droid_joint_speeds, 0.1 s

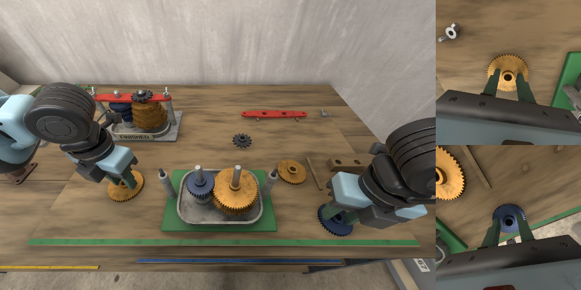R joints 132 67 -97 143 -87 88 -89, 337 -256 33, 0 0 -100, -25 -97 0, 34. L joints 123 56 -89 127 91 -91 56, 418 230 33, 0 0 -100, -26 -96 0, 33. Torso joints 318. Base. Head 0 49. Camera 220 0 396, 66 0 -75, 0 -100 0

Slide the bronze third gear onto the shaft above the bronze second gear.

[0.00, 0.00, 0.00, 0.01, -0.02, 0.00, 0.01, 1.00, 0.00, 0.00, 0.00, 0.01, -0.01, 0.01, 0.00, 1.00, 0.000, 0.000, 0.000, 0.00, 0.00, 0.00]
